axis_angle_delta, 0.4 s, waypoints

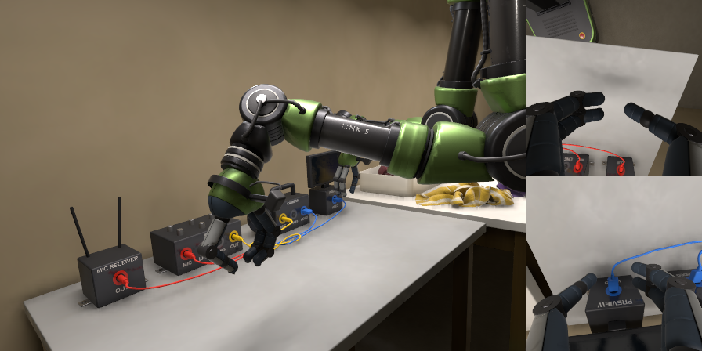R 436 -447 90, 10 5 -99, 31 95 8, 49, tips 0 -34 146, 12 32 147, -12 32 147. L 401 330 152, 0 0 -100, 34 94 0, 24, tips 0 21 130, 12 -20 130, -12 -20 131. Base. Camera 127 771 385, 45 -87 -18, -89 -45 -7

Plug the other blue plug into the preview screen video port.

right position: -7.4 2.9 6.5; rotation: 0.57 0.82 0.03 0.2; gripper: 5.0; thumb: 0.0 0.0 0.0; index: 0.0 0.1 0.0; middle: 0.0 0.1 0.0
left position: 0.0 0.0 0.0; gripper: 2.4; thumb: 0.0 0.0 0.0; index: 0.0 0.1 0.0; middle: 0.0 0.0 0.0
base: 0.0 0.0 0.0
